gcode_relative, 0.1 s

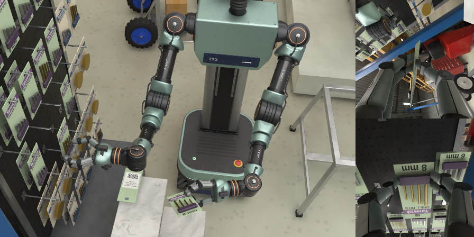R 617 -539 567, 0 -100 2, 100 0 1, 62, tips 0 -40 145, 12 39 147, -12 40 146. L 679 -108 462, 34 -94 7, 55 14 -82, 0, tips 0 7 145, 12 -5 147, -12 -6 146. Camera 1422 -76 1741, -65 -7 -76, -13 99 2

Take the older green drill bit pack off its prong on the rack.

T1 G91 G1 X-16.3 Y-2.4 Z-0.4 A0.0 B0.0 C0.0 S47.2
